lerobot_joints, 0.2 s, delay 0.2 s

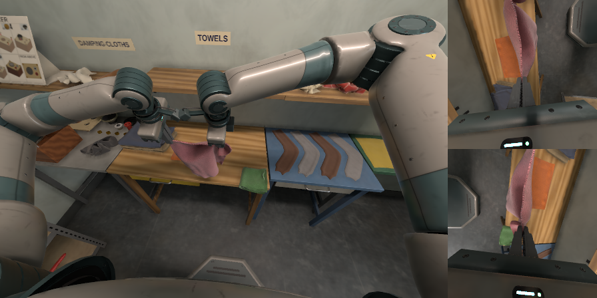R joints 107 8 -99 116 83 -83 18, 523 59 1085, 34 0 -94, 94 -1 34, 4. L joints 83 52 -70 135 76 -104 -11, 521 257 1087, 34 7 -94, -94 0 -34, 3. Torso joints 763. Base. Camera 135 10 1486, 67 7 -74, 10 -100 0
{"right_j1.pos": 106.9, "right_j2.pos": 8.4, "right_j3.pos": -98.9, "right_j4.pos": 115.6, "right_j5.pos": 83.1, "right_j6.pos": -82.9, "right_j7.pos": 18.2, "right_grip.pos": 3, "left_j1.pos": 82.8, "left_j2.pos": 52.0, "left_j3.pos": -70.5, "left_j4.pos": 135.3, "left_j5.pos": 75.5, "left_j6.pos": -103.6, "left_j7.pos": -11.1, "left_grip.pos": 2, "t1.pos": 762.7, "forward.pos": 0.0, "left.pos": 0.0, "turn_left.pos": 0.0}

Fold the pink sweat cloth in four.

{"right_j1.pos": 107.0, "right_j2.pos": 7.4, "right_j3.pos": -98.7, "right_j4.pos": 120.1, "right_j5.pos": 83.0, "right_j6.pos": -83.6, "right_j7.pos": 23.4, "right_grip.pos": 1, "left_j1.pos": 85.6, "left_j2.pos": 53.7, "left_j3.pos": -74.8, "left_j4.pos": 140.3, "left_j5.pos": 76.7, "left_j6.pos": -101.8, "left_j7.pos": -6.5, "left_grip.pos": 0, "t1.pos": 762.0, "forward.pos": 0.0, "left.pos": 0.0, "turn_left.pos": 0.0}
